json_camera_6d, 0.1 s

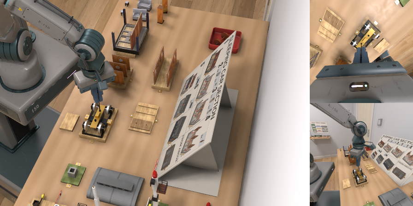R -177 -16 1417, 1 63 77, -88 38 -30, 2. Camera 1190, -1 -64 -77
{"arm": {"position": [-0.177, -0.016, 1.417], "rotation": [0.483, 0.674, -0.559, -0.875, 0.378, -0.301], "gripper": 0.002}}

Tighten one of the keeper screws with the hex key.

{"arm": {"position": [-0.177, -0.015, 1.418], "rotation": [0.641, 0.588, -0.493, -0.768, 0.499, -0.402], "gripper": 0.000}}
